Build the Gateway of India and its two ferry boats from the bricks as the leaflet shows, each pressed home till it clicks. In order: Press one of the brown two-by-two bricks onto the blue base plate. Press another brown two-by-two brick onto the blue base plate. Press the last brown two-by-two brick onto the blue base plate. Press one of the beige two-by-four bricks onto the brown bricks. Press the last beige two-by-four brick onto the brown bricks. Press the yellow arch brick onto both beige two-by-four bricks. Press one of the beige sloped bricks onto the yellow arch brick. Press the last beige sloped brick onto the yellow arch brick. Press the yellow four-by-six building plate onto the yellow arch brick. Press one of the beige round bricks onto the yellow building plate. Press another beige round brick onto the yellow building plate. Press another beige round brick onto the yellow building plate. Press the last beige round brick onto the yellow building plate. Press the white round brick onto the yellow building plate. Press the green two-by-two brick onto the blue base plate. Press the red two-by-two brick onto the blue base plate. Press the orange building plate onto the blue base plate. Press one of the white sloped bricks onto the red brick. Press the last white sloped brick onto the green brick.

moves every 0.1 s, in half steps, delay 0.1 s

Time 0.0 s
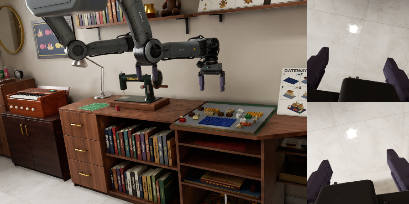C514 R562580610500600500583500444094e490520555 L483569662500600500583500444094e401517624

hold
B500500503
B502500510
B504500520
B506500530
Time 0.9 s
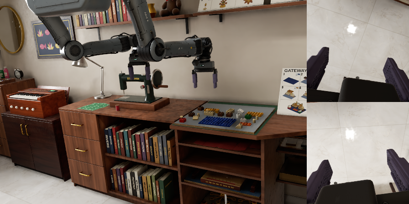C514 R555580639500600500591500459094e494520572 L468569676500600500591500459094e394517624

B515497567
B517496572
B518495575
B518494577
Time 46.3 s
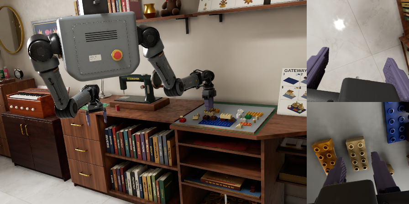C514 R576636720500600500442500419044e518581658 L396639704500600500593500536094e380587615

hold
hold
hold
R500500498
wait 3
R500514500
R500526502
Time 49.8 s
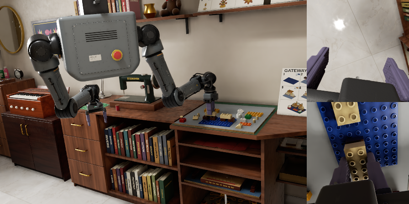C514 R573634690500600500445500416030e514589630 L396639704500600500593500536094e380587615

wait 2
R500502500
R500504500
R500506500
R500508500
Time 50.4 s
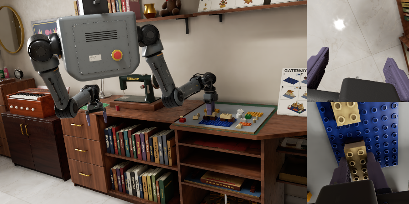C514 R573635690500600500445500416030e514589630 L396639704500600500593500536094e380587615

R500510500
R500512500
R500520500
R500524500
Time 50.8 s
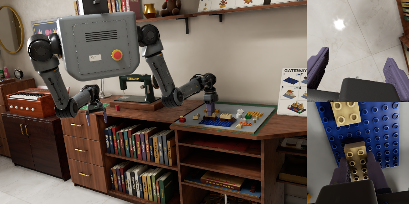C514 R573636690499600500446499416031e513589631 L396639704500600500593500536094e380586615

R500520500500500498500
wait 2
R500510500
R500502500500500498510
R500500500500500498508
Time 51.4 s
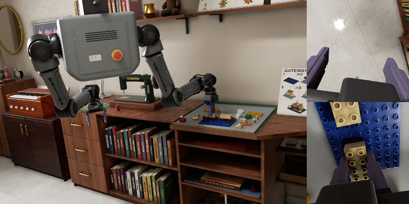C514 R573636690499600500446500416030e513590631 L396639704500600500593500536094e380587615

hold
hold
hold
hold
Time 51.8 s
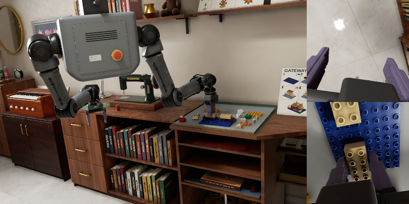C514 R573636690500600500446500416038e513590631 L396639704500600500593500536094e380587615

R500496500
R502480500
R502464507500500500506
R506462524
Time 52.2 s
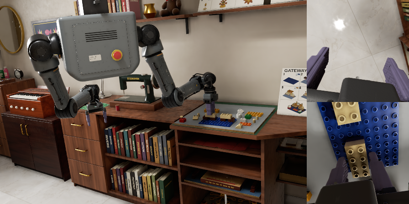C514 R573632690500600500446500416038e516589629 L396639704500600500593500536094e380587615

R511470546
R514486569
R517500587
R518508593500498500500
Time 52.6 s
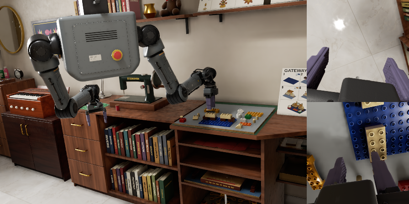C514 R576629704500600500446500416044e521585642 L396639704500600500593500536094e380587615

R520512594
R519516589
R516518584
R514518569
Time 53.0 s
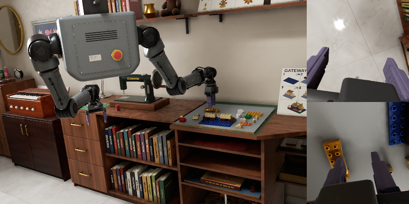C514 R580632724500600499446499416044e521578663 L396639704500600500593500536094e380587615

R512518552
R507518531
R502516515
hold
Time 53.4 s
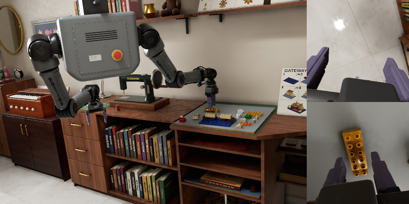C514 R582636732500600500446500416044e521572672 L396639704500600500593500536094e380587615

R500502500
hold
hold
R500514500
R500528500
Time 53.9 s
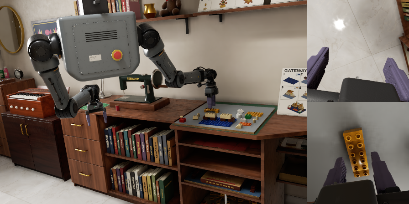C514 R582636732500600500446500416044e521572672 L396639704500600500593500536094e380587615

R498532501
R500528502
R500518500
hold
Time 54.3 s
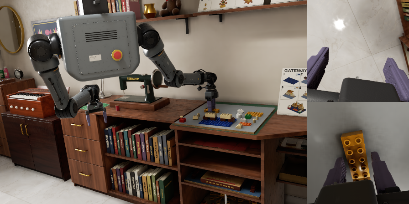C514 R582643733500600500446500416044e520572674 L396639704500600500593500536094e380587615

hold
R500500500500500500460
R500500500500500500460
R500500500500500500460
hold
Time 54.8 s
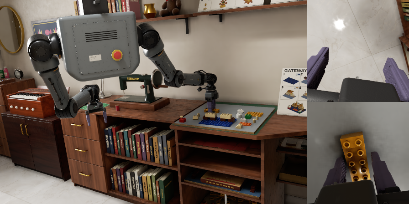C514 R582643733500600500446500416040e520572674 L396639704500600500593500536094e380587615

R500500500500500500460
hold
R500496498
R501484488
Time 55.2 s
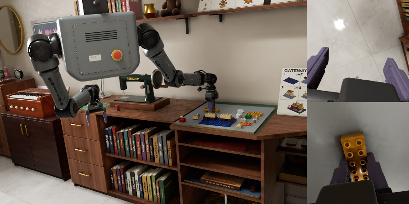C514 R582643732500600500446500416030e520572673 L396639704500600500593500536094e380587615

R501470471
R501468447
R502472424
R502476410
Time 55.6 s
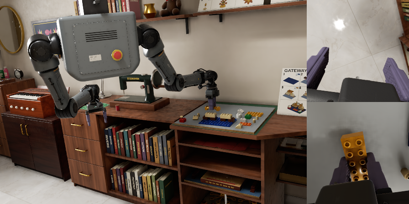C514 R582636721501600500446501416030e520579662 L396639704500600500593500536094e380587615

R501474403
R502474402
R504474402
R503478406
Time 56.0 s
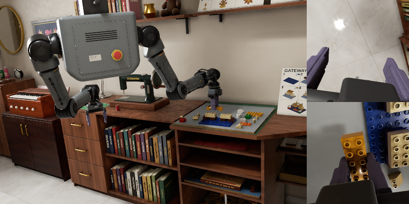C514 R582630700501600500446501416030e521585642 L396639704500600500593500536094e380587615

R501484412
R501492430
R502500451
R502506476
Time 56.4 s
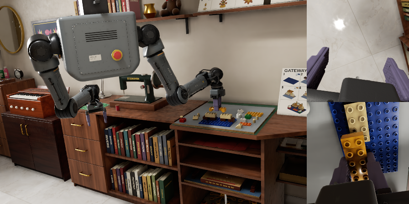C514 R583628684500600500446500416030e520587629 L396639704500600500593500536094e380587615

R502508492
R500506500
R500504500
hold
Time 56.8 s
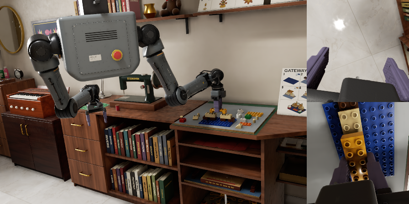C514 R583629683500600500446500416030e519588629 L396639704500600500593500536094e380587615

hold
hold
R500500502
hold
R500500502
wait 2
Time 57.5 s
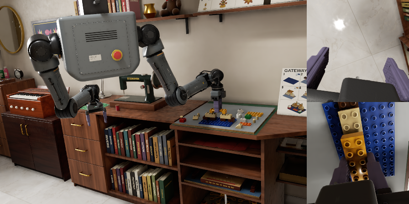C514 R583630683500600500446500416030e519588629 L396639704500600500593500536094e380587615

R500502500
R500504500500502500500
R500508500
R500510500
R500510500
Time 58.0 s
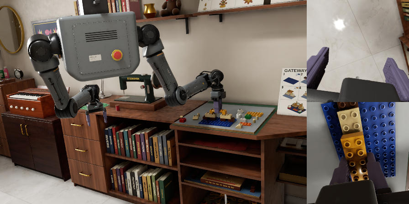C514 R583631683500600500445500416030e518588630 L396639704500600500593500536094e380587615

R500512500
R500516500
R498520500
hold
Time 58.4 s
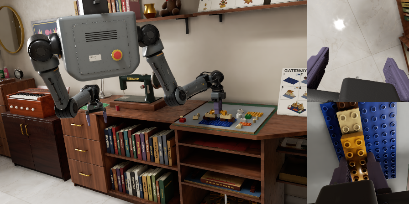C514 R583632683500600500445500416031e517588631 L396639704500600500593500536094e380586615

R498518500
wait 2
R500508500
R500502502500500500510
R500500502500500500508
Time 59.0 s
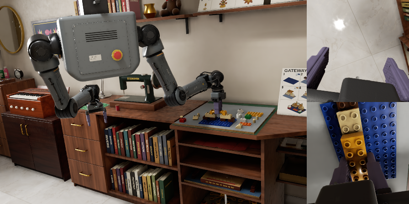C514 R583632683500600500445500416030e518588630 L396639704500600500593500536094e380587615

hold
hold
R500496500
R500480498
